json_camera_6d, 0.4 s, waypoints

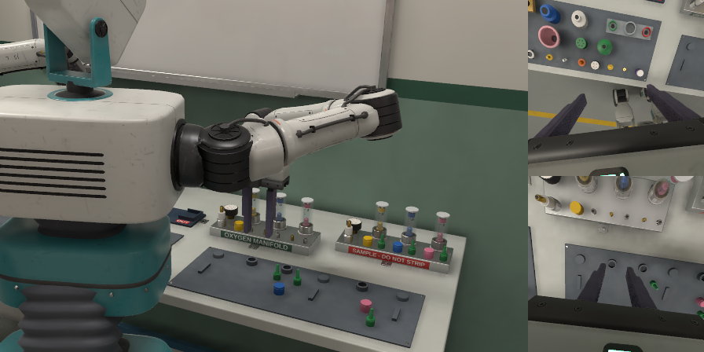R -13 126 1362, -3 94 35, 92 16 -35, 43. L -417 -26 1297, -3 94 34, 100 6 -8, 128. Base. Camera 1435, 3 -94 -34
{"right": {"position": [-0.013, 0.126, 1.362], "rotation": [0.385, -0.311, 0.869, 0.922, 0.159, -0.352], "gripper": 0.043}, "left": {"position": [-0.417, -0.026, 1.297], "rotation": [0.090, -0.334, 0.938, 0.996, 0.056, -0.075], "gripper": 0.128}, "base": [0.000, 0.000, 0.000]}

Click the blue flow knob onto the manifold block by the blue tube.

{"right": {"position": [0.033, 0.209, 1.251], "rotation": [0.385, -0.304, 0.871, 0.922, 0.154, -0.354], "gripper": 0.043}, "left": {"position": [-0.417, -0.026, 1.296], "rotation": [0.090, -0.336, 0.938, 0.996, 0.057, -0.075], "gripper": 0.128}, "base": [0.000, 0.000, 0.000]}
